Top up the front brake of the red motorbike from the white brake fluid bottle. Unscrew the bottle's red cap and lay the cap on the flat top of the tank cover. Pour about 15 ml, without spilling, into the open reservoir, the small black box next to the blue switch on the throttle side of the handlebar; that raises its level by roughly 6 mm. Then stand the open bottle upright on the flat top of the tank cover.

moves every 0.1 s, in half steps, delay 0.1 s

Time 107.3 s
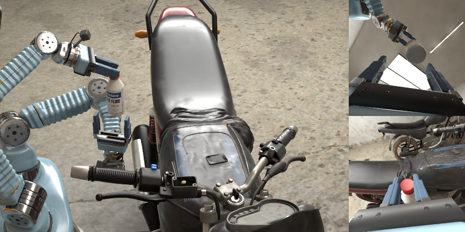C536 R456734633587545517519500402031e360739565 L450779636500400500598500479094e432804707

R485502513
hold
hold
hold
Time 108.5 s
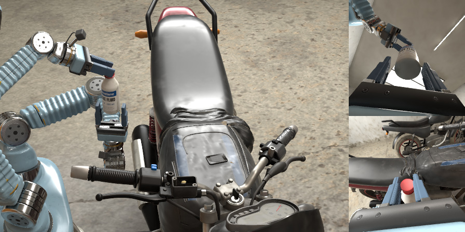C536 R452736637587546519522500402031e359740565 L450767636499400500600499490074e430805711

L498482499e499508506
hold
hold
hold
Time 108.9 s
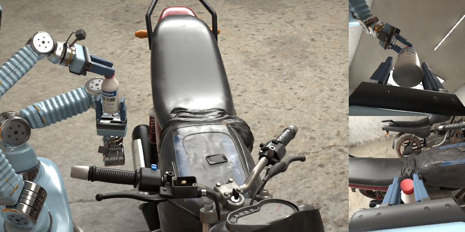C536 R452736637587546519522500402031e359739565 L450762636500400501600500491067e430807712

L498496499500502500493
hold
L498496499500500500493
L498498499501500498493
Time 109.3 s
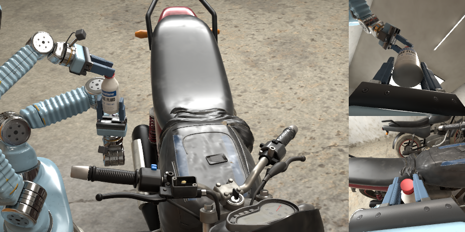C536 R452736637587546519522500402031e359739565 L450762636500400501600500490060e430807712

L498498499501500498493
hold
L497498501500500500493
L497498501500500500504
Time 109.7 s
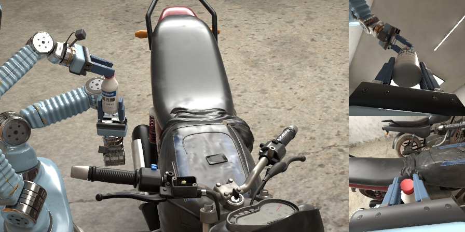C536 R452736637587546519522500402031e359739565 L450763636500400500600500490055e430807712

hold
L498498499
hold
hold
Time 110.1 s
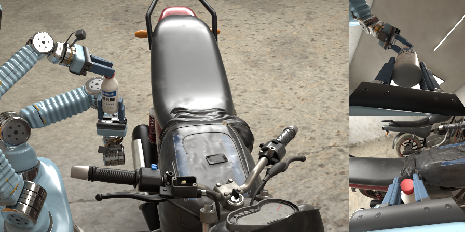C536 R452736637587546519522500402031e359739565 L450763636500400500600500490055e430807712

hold
hold
L498498499500520500500e502528505
L498498499500546500500e503536504
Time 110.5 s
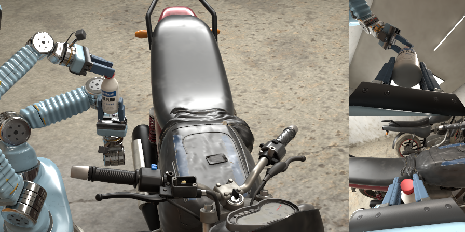C536 R452736637587546519522500402031e359739565 L450763636500400500600500490055e430807712

L497498501500578500500
L497498501501600498500
L497498501499612497500
L498498499499616497500
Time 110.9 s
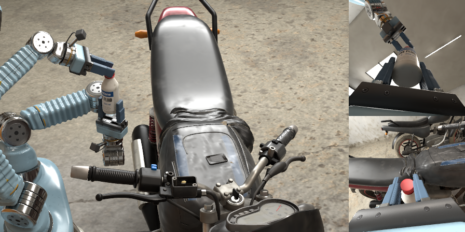C536 R452736637587546519521500402031e359740565 L450763636500400500586500449055e430812713

R498496499500498500500 L498498499500616500500
L498498499501614498500
L498500499501614498500
L498500499498614499500
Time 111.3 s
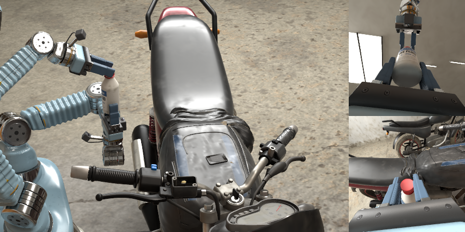C536 R452736637587545520522500403031e359740565 L450763636501400500526500403055e430813713

L498498499500616500500
L498498499500614500500
L497498501500616500500
L496500498498614499500
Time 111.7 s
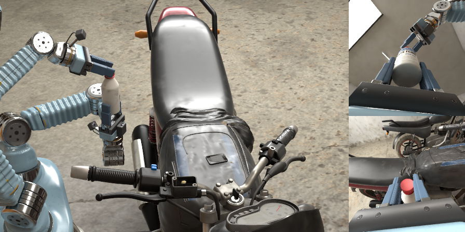C536 R452736637587545520522500402031e359740565 L450763636501400500452499413055e430815713

L496500498499614497500
L498500499499614497500
L498498499501616498500
L498498499501616498500
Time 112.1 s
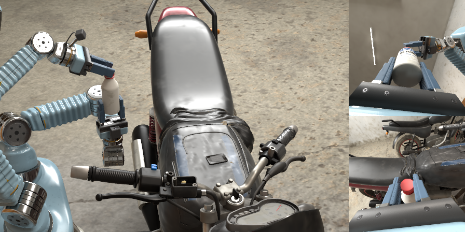C536 R452736637587546520522500402031e359740565 L450763636501400500405499470055e430816713

L496498498501614498500
L496500500501614498500
L496500500501616498500
L496500500499616497500
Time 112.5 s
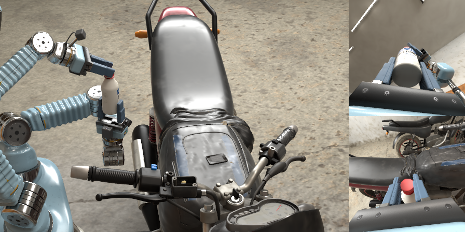C536 R452736637587546520522500402031e359740565 L450763636501400499411499545055e430817714

L496500498499614497500
L498500499498616499500e503496495
L497500501498614499500
L497502501498614499500
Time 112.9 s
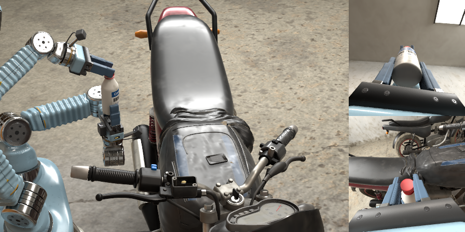C536 R452736637587546520522500403031e360740565 L450763636500400499467499595055e430817714

L497504501498616499500
L498502499498614499500
L498500499500614500500
L498498499501610498500
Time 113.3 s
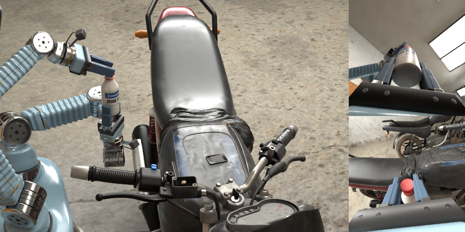C536 R452735637587545520522500403031e359740564 L450764636500400500543500590055e430818713

L499498502501594498500
L500498500500570500500
L497496501500540500500
hold
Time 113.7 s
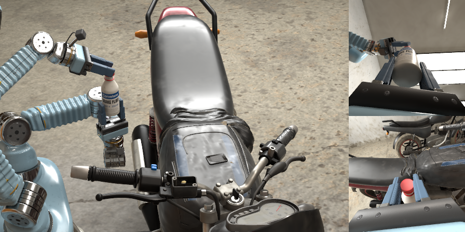C536 R452735637587545520522500403031e359740564 L450765636499400500588499548055e430819713

L498496499
hold
hold
R498494499
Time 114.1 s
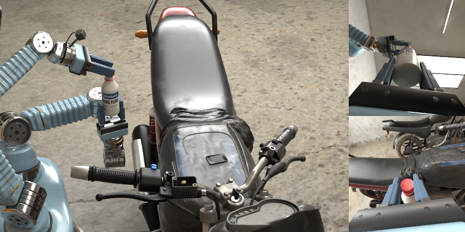C536 R452736637587546520522500403031e359740564 L450765636499400500591500541055e430819713

R498488499
R501482498
R504476495500502500500
R518474486500504500500
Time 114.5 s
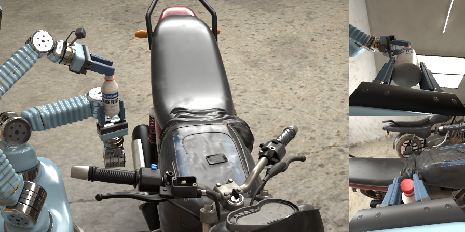C536 R453734637587546520522500403031e360739565 L450765636499400500591500542055e430819713

R534476474500508500500
R557486458501512498500
R575498447499516497500
R587514437499518497500
